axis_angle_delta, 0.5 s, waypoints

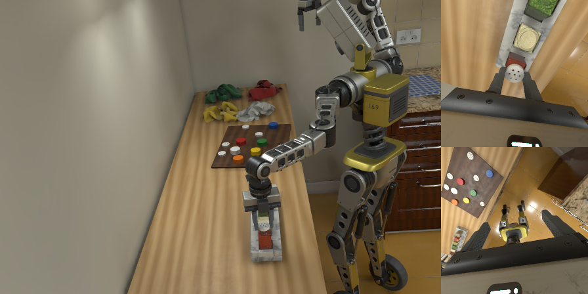R 390 -105 518, 0 0 -100, 0 -100 0, 110. L -106 758 122, 0 1 -100, -59 -81 -1, 37. Base. Camera -936 1505 974, 72 -54 -45, -64 -75 -13

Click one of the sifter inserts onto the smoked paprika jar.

right position: 0.0 0.2 0.0; rotation: -0.98 -0.08 -0.17 0.1
left position: 0.0 0.0 -1.4; rotation: -0.99 0.15 -0.03 0.4; gripper: 2.7
base: 0.0 0.0 0.0
